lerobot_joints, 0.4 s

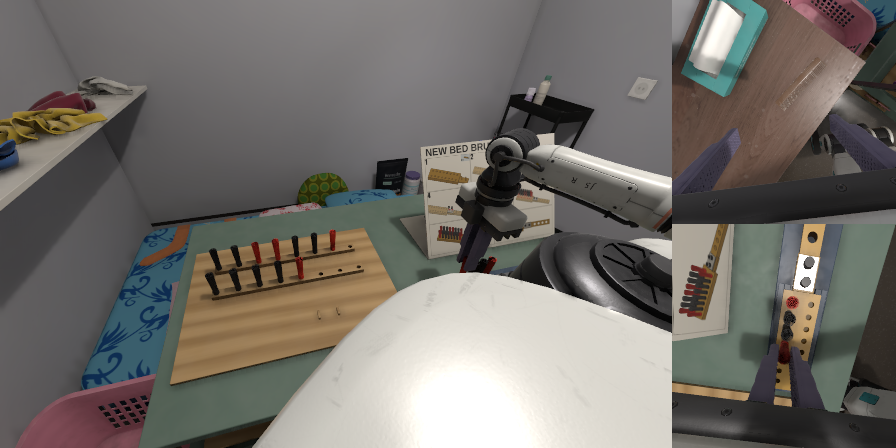R joints 99 134 -98 115 -97 91 -68, 131 -594 866, 0 0 -100, -76 65 0, 16. L joints -42 130 44 82 119 -88 20, 491 385 1043, 0 0 -100, 0 -100 0, 128. Torso joints 331. Base. Head -55 38. Camera 119 -71 1312, 45 -65 -62, -82 -57 0
{"right_j1.pos": 99.2, "right_j2.pos": 133.6, "right_j3.pos": -98.1, "right_j4.pos": 114.8, "right_j5.pos": -96.6, "right_j6.pos": 91.4, "right_j7.pos": -67.9, "right_grip.pos": 12, "left_j1.pos": -42.2, "left_j2.pos": 130.2, "left_j3.pos": 43.5, "left_j4.pos": 82.1, "left_j5.pos": 119.1, "left_j6.pos": -88.3, "left_j7.pos": 19.6, "left_grip.pos": 100, "t1.pos": 330.5, "forward.pos": 0.0, "left.pos": 0.0, "turn_left.pos": 0.0, "pan.pos": -55.0, "tilt.pos": 38.1}

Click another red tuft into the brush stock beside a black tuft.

{"right_j1.pos": 99.0, "right_j2.pos": 133.8, "right_j3.pos": -99.6, "right_j4.pos": 113.9, "right_j5.pos": -97.2, "right_j6.pos": 89.8, "right_j7.pos": -68.8, "right_grip.pos": 5, "left_j1.pos": -42.2, "left_j2.pos": 130.2, "left_j3.pos": 43.5, "left_j4.pos": 82.1, "left_j5.pos": 119.1, "left_j6.pos": -88.3, "left_j7.pos": 19.6, "left_grip.pos": 100, "t1.pos": 330.5, "forward.pos": -0.2, "left.pos": 0.0, "turn_left.pos": 0.0, "pan.pos": -55.0, "tilt.pos": 38.1}
